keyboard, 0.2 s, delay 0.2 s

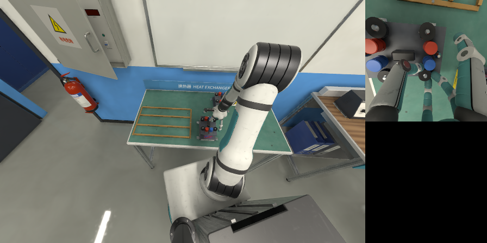R 236 732 537, -10 98 15, 81 0 58, 24, tips 0 -20 146, 89 -29 145, 13 13 146, -8 21 147, -89 -29 145. Base. Camera 828, 0 82 58, 100 0 0

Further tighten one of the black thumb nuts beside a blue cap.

> r8 z6 thumb 0 -4 1 index 4 -2 -2 middle 2 4 1 ring -2 3 1 little -4 -2 -2
